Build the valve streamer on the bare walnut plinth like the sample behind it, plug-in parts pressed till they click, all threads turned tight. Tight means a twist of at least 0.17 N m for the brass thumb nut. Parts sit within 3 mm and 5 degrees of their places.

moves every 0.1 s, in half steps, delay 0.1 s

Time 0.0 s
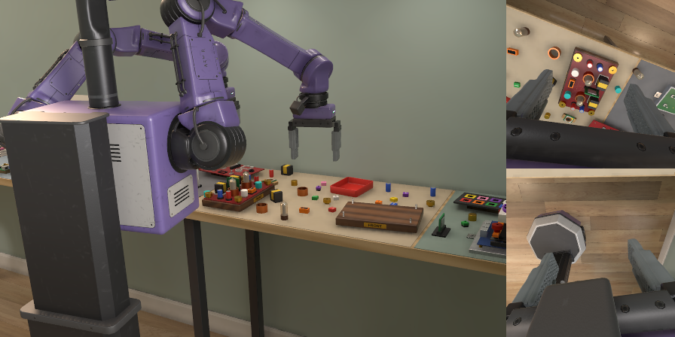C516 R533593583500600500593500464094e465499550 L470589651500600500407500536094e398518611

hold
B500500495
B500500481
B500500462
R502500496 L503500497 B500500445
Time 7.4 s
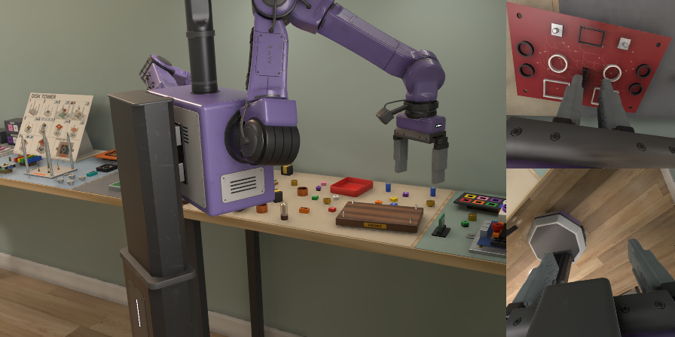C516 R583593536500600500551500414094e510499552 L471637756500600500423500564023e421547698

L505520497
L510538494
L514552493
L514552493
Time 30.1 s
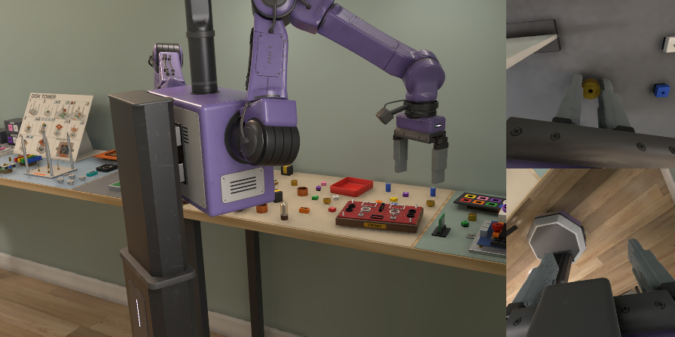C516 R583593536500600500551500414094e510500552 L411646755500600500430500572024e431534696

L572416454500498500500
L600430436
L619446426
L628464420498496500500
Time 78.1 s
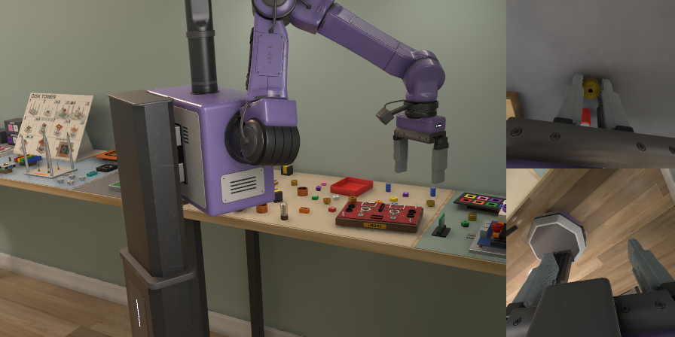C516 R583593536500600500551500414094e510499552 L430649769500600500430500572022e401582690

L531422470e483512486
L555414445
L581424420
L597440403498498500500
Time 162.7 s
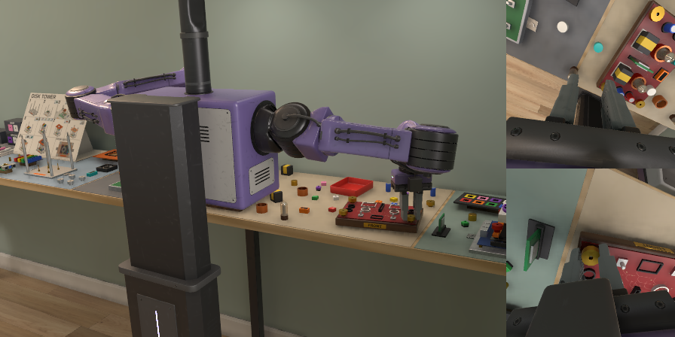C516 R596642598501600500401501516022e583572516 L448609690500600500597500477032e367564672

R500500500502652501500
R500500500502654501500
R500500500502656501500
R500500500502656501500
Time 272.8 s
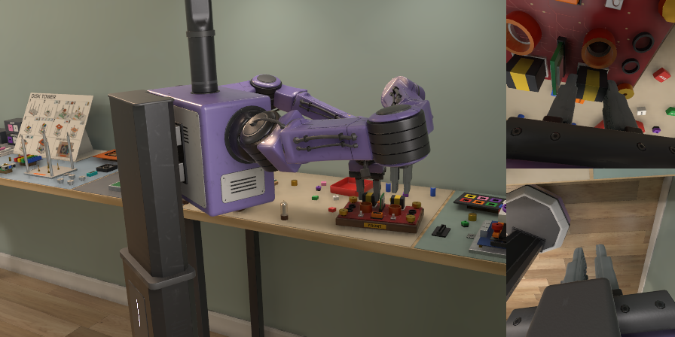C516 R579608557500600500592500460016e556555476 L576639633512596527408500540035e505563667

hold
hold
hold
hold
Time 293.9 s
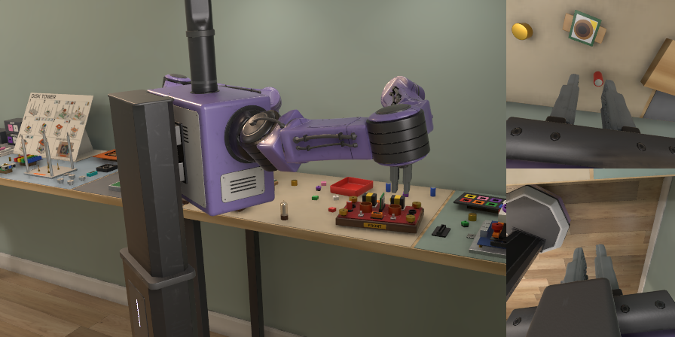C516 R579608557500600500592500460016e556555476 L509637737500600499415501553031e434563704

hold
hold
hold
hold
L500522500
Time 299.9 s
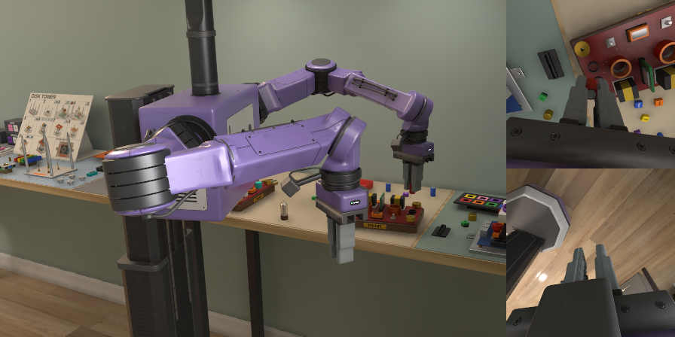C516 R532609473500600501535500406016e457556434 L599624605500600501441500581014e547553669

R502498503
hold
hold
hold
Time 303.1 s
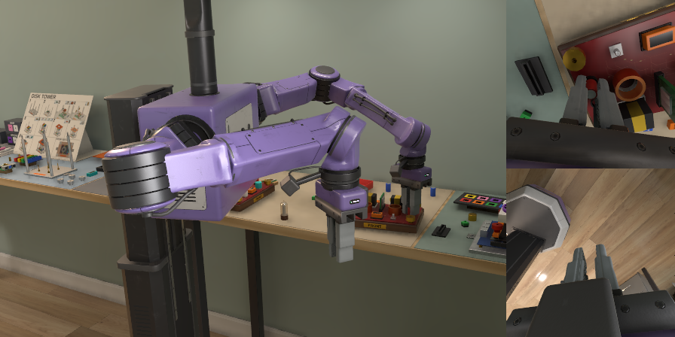C516 R531608473500600500535500406016e458555434 L599642607501600500440500580015e549559668

L500502500
hold
hold
hold
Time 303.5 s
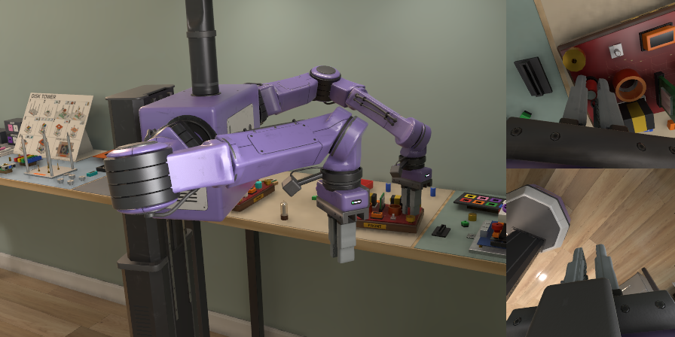C516 R532608473500600500535500406016e458555434 L599642607500600500440500580014e549559668

hold
L500496500
L500494500
hold
hold
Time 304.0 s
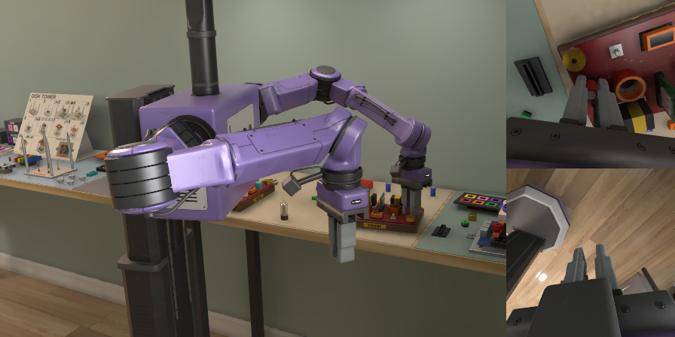C516 R532608473500600500535500406016e458555434 L599642607500600500440500580014e549559668

hold
L500498500
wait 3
L497500499500500500510
L497498499500500500509
L497500499
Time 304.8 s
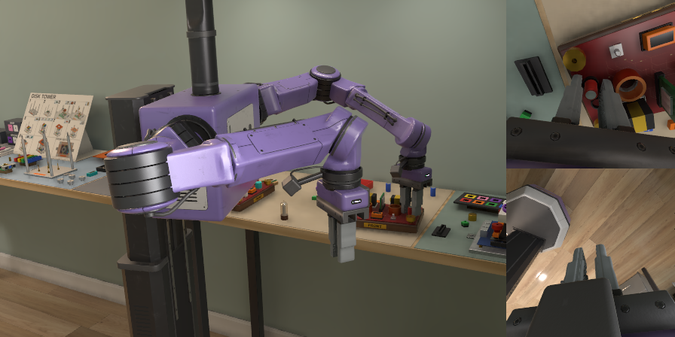C516 R532608473500600500535500406016e458555434 L599642607500600500440500580023e549558668

hold
L500490500
L500464500
L502432503
L504402509
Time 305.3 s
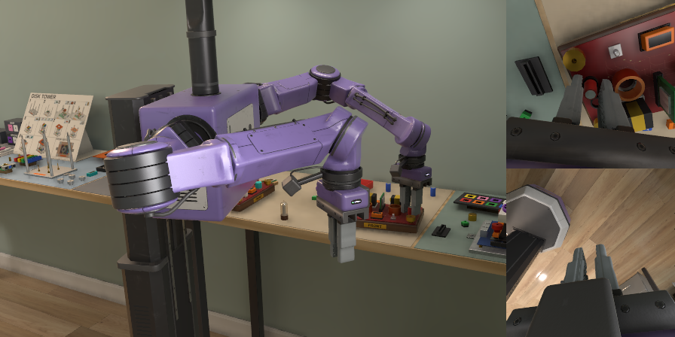C516 R532608473500600500535500406016e458555434 L599640607500600500440500580023e548557669

L515394526e475474524
L532414558501504497500
L550444589504506495500
L564478614506508494500
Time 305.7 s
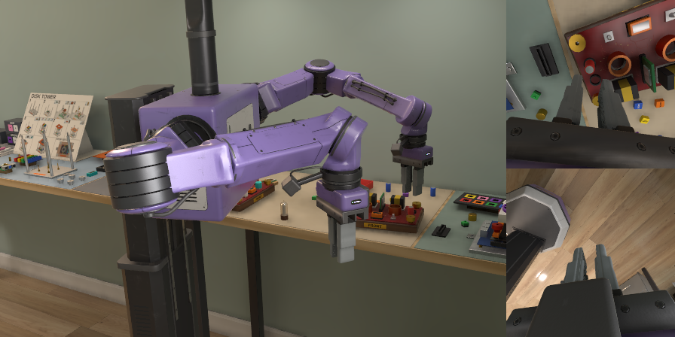C516 R532608473500600500535500406016e458555434 L601626610501600500440500580023e546554671

L568502623506508494500
L568516627506508494500e481526525
L570520629506508491500e484526520
L570524629506508491500
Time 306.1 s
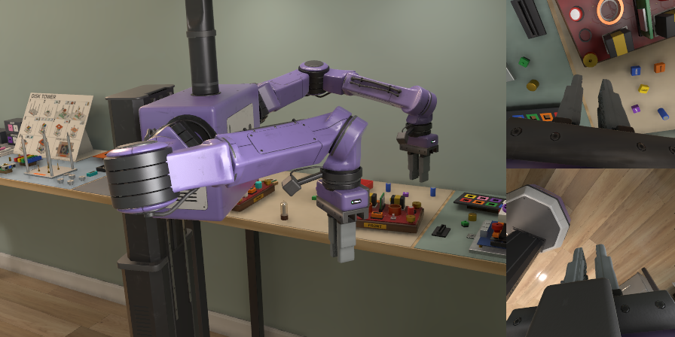C516 R532608473500600500535500406016e458555434 L612625630504600502444501583023e541557676

L571524631506508491500
L571526628506510491500
L570528626506510491500
L567534621506508491500
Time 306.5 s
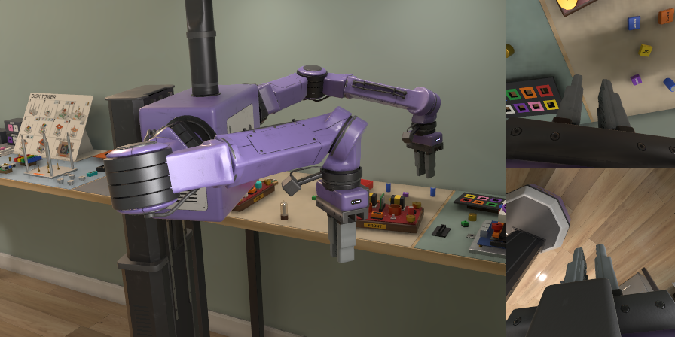C516 R532608473500600500535500406016e458555434 L622628649509600505447501585023e541559677

L558538605504508492500
L545546578
L529546550
L516534523502502496500
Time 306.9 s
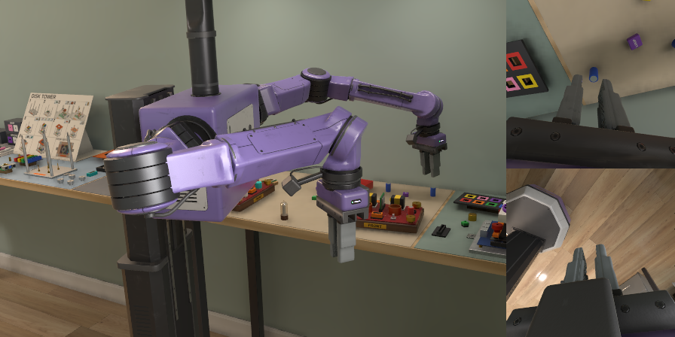C516 R532608473500600500535500406016e458555434 L631634664512599506451501587023e544561674

hold
hold
hold
hold
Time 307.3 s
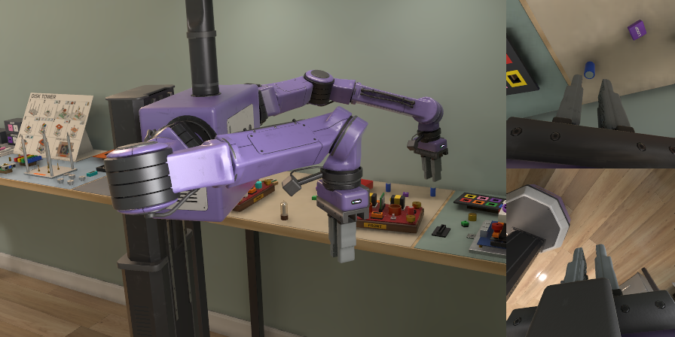C516 R532608473500600500535500406016e458555434 L632637666513599507451500587023e544562674

L502524499500500500508e503514498
L503548498e507524493
L503564498e514526486
L504564499e517524486
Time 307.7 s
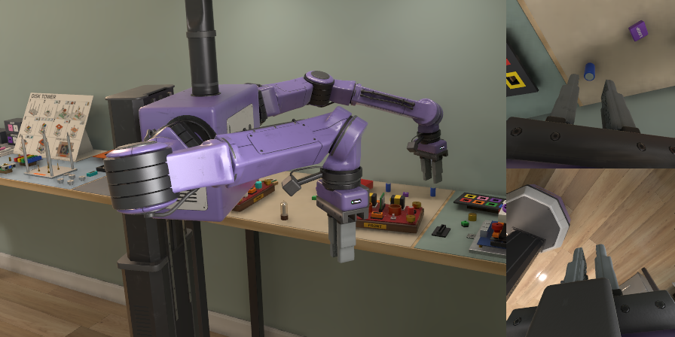C516 R532608473500600500535500406016e458555434 L632640666513599507451500587031e545563674

L503546498
hold
hold
hold
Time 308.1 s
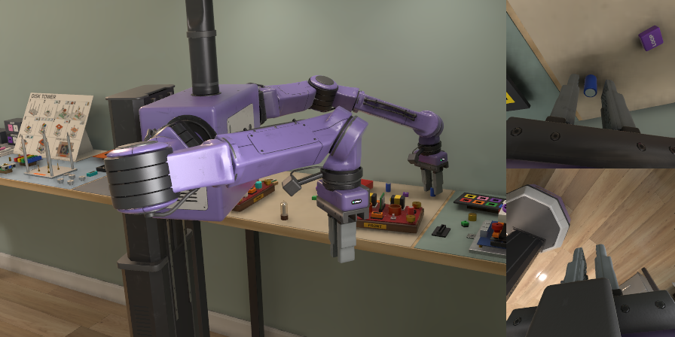C516 R532608473500600500535500406016e458555434 L633648666513599507451500587031e547567672

hold
L500500500500500500469
hold
hold
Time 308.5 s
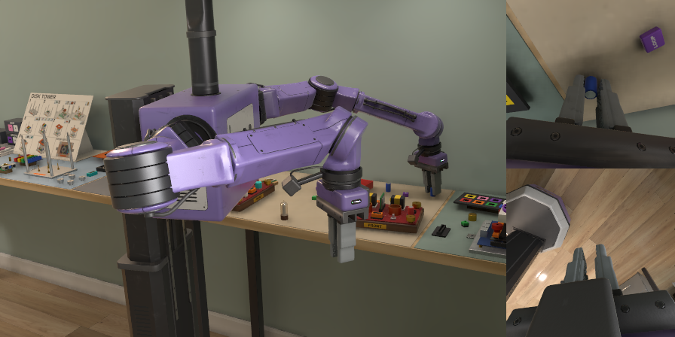C516 R532608473500600500535500406016e458555434 L633648666513599507451500587015e547567672

hold
L500496500
L499472498500502500500
L493444497500508500500
L474418486500532500500
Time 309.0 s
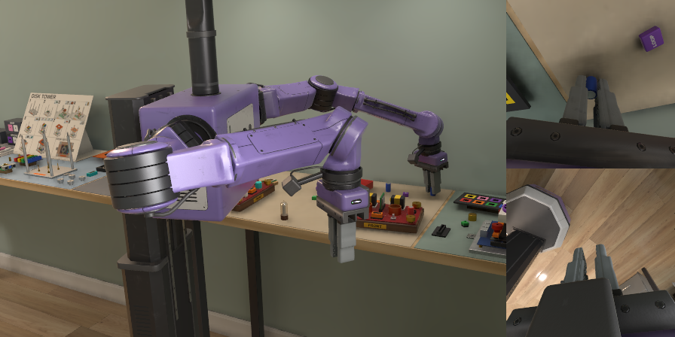C516 R532608473500600500535500406016e458555434 L633646666513599507452500588014e546565672

L452410475500562500500
L428422461500590500500
L416440453501608502500
L409462450501616502500
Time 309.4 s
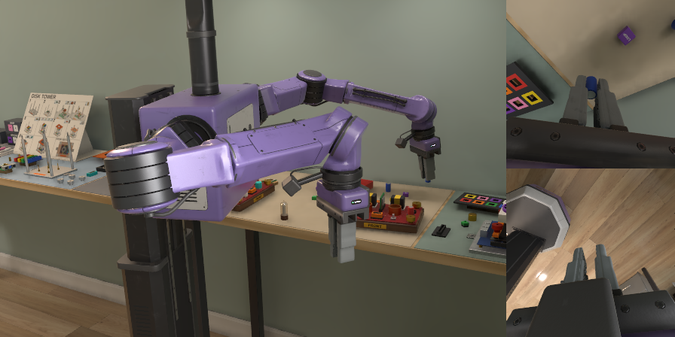C516 R532608473500600500535500406016e458555434 L624633661515599502487500599014e536562681

L405474448501620502500
L403482449499622503500
L402484447499622503500
L401486449499622503500
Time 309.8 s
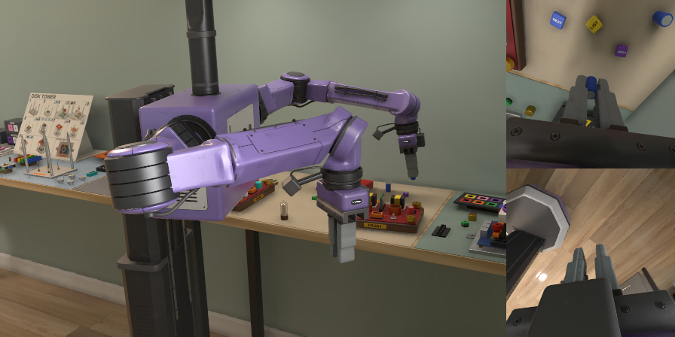C516 R532608473500600500535500406016e458555434 L610630654513599493547500588014e526564688

L401486449500622500500
L402486450500622500500
L402486450498622501500
L400486451499622503500
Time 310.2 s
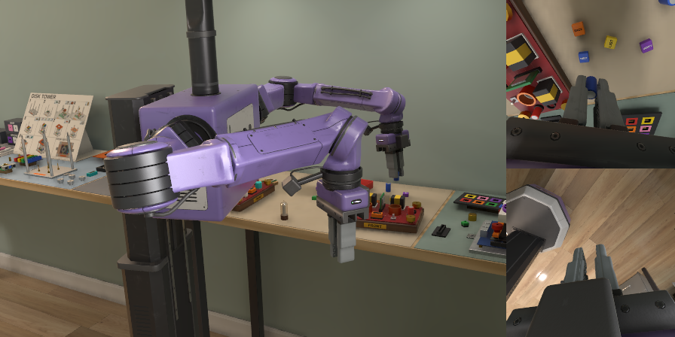C516 R532608473500600500535500406016e458555434 L596627646507599487590499544014e518567692

L400486451499622503500
L398488452501622502500
L400488454501622502500
L400494454501622502500
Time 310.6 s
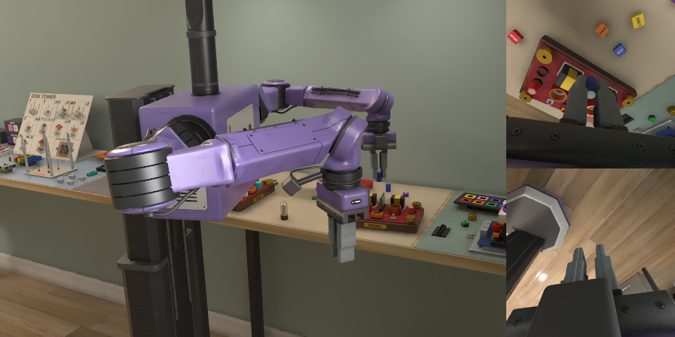C516 R532608473500600500535500406016e458555434 L581625639498599486599499483014e512570694

L402504455499620503500
L410530459499612503500e489502505
L421556464499598503500e494500502
L444572477498568501500e500498500
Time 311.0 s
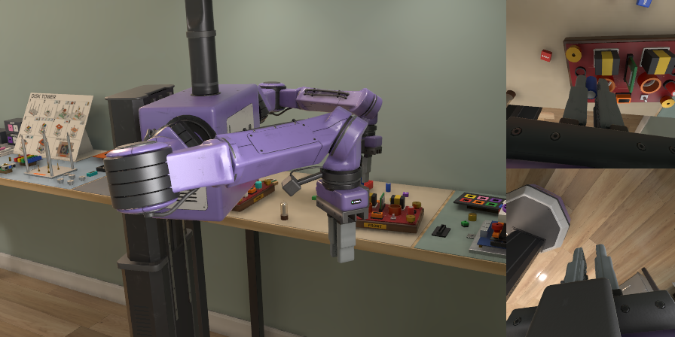C516 R532608473500600500535500406016e458555434 L567628633490599490572500431014e510570694

L468572488498540501500
L487554494
hold
hold
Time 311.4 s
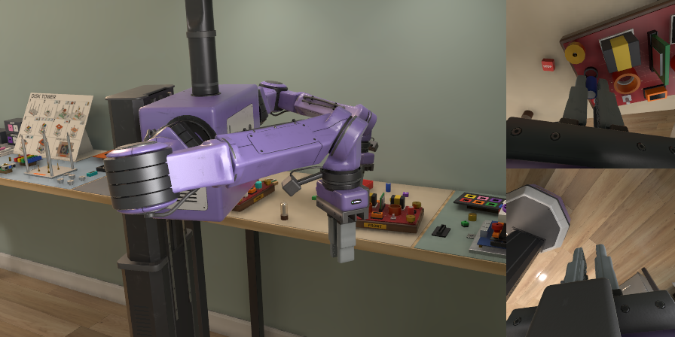C516 R532608473500600500535500406016e458555434 L563637631488599491559500419014e511570694

hold
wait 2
L500502500
L499506503
L499510503
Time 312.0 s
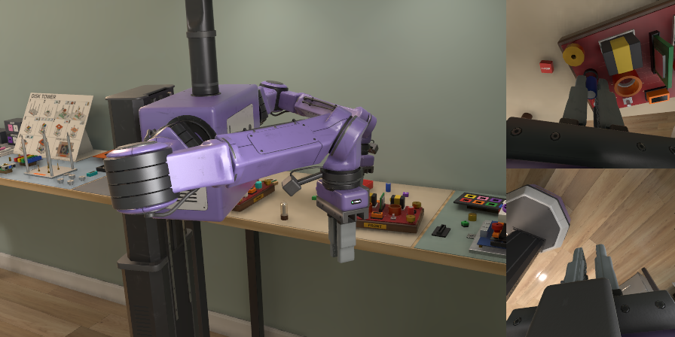C516 R532608473500600500535500406016e458555434 L563638631488599491559500419014e511570694

L499512503
L500514500
L500514500
L500516500
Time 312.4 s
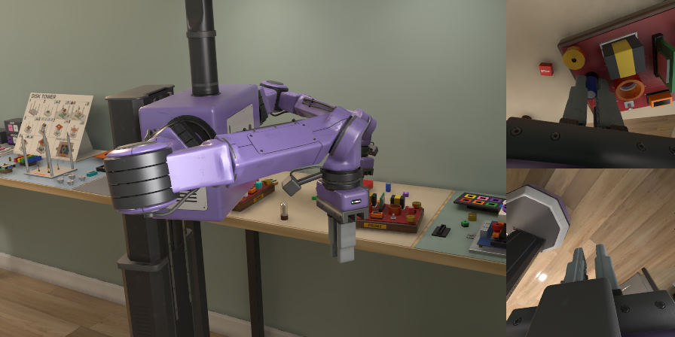C516 R532608473500600500535500406016e458555434 L563640632488599491559500419014e511570694

L500516500
L500516500
L500520500
L500524500
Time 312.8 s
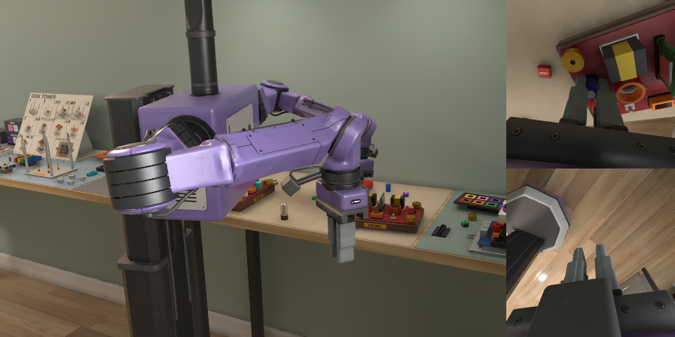C516 R532608473500600500535500406016e458555434 L563641631488599491559500419014e512570694

L500528500
L503502501
L501500502
hold
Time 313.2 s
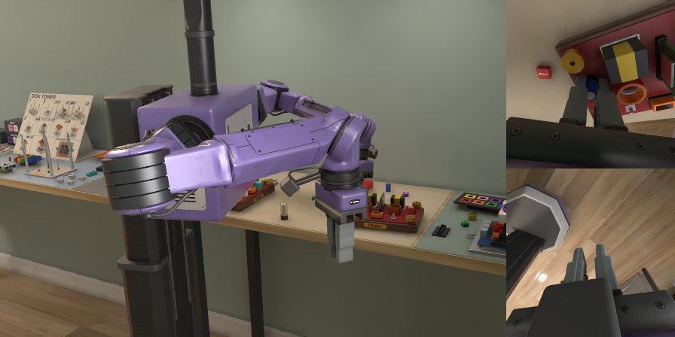C516 R532609473500600500535500406016e458555434 L563642631488599491559500419015e512570694

hold
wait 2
L500496500
L500492500
hold
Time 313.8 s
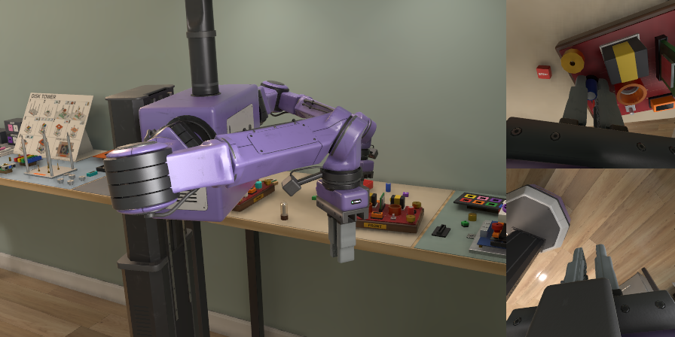C516 R532608473500600500535500406016e458555434 L563642631488599491559500419014e511570694

hold
hold
hold
L499500498
hold
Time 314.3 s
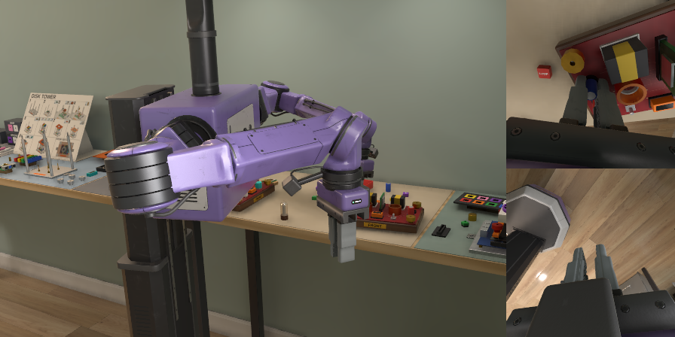C516 R532608473500600500535500406016e458555434 L563641632488599491559500419014e511570694

hold
hold
hold
L500500500500500500500
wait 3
L500500500500500500517
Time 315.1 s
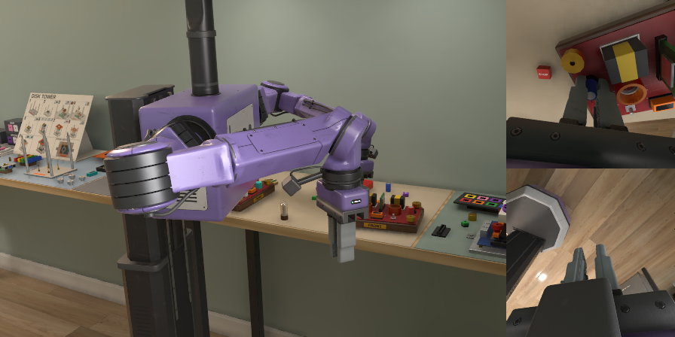C516 R532608473500600500535500406016e458555434 L563642632488599491559500419014e511570694

hold
hold
hold
L499496498
L500472500
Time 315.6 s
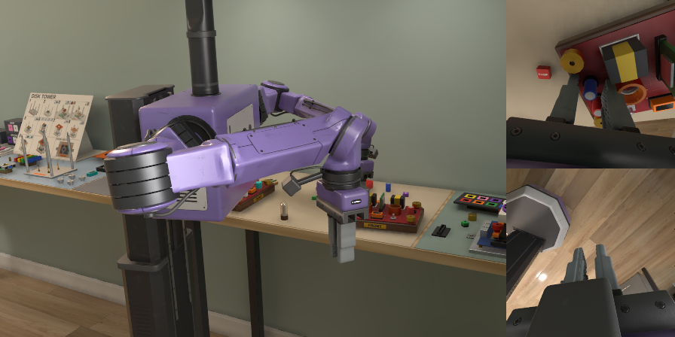C516 R532608473500600500535500406016e458555434 L563642631488599491559500419031e511570694

L501442502500498500500
L512412514502488499500
L523396530502474499500
L544414559503450498500
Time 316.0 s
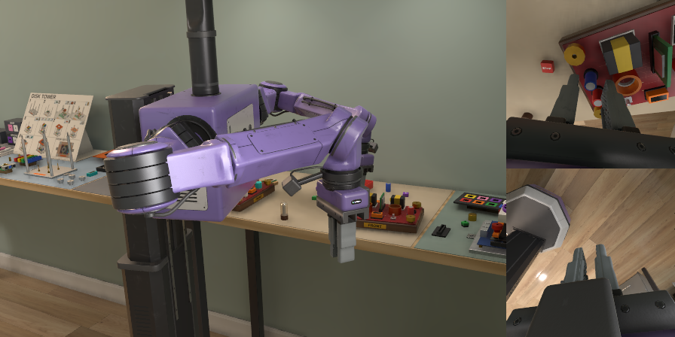C516 R532608473500600500535500406016e458555434 L564636632489599491560500420031e510570695

L568444587505428497500
L582482609507412496500
L592506619508404494500
L592520624511400495500
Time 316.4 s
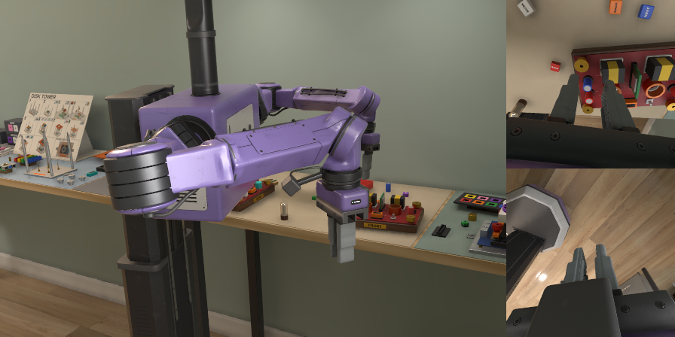C516 R532608473500600500535500406016e458555434 L573625644494599490585500447031e506571695

L592526624512398497500
L592528626513398498500
L592530626512398499500
L588534621512402499500
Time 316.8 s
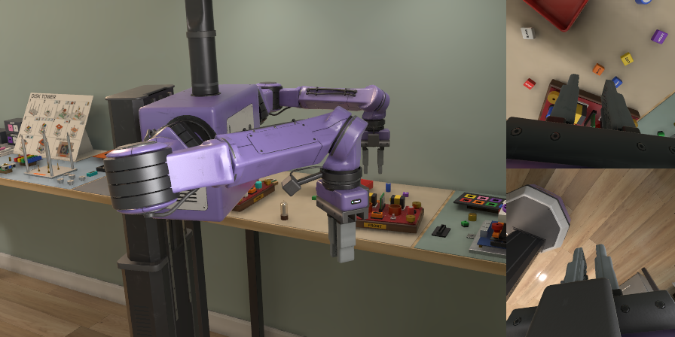C516 R532608473500600500535500406016e458555434 L587628663499600494600501496031e510570695

L581540614510408501500
L564548592510428501500
L545552564507448500500
L524542537
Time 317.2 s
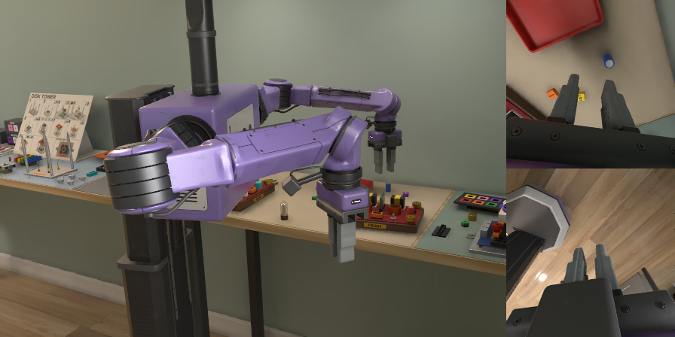C516 R532608473500600500535500406016e458555434 L599634679499600498591501540031e518568692

L511528517
hold
hold
hold
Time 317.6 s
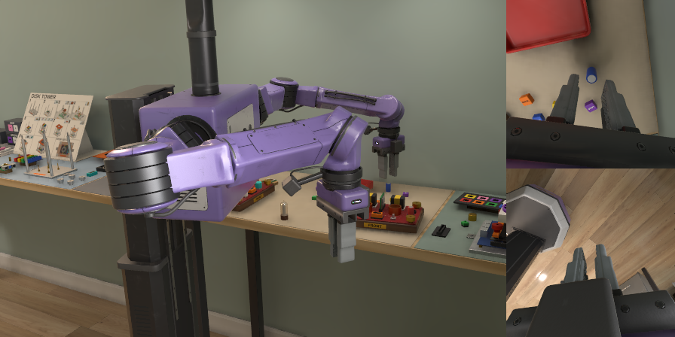C516 R532608473500600500535500406016e458555434 L601639682500600500588500548031e519568691

hold
L500522500
L501542502
L501558502
L503560501
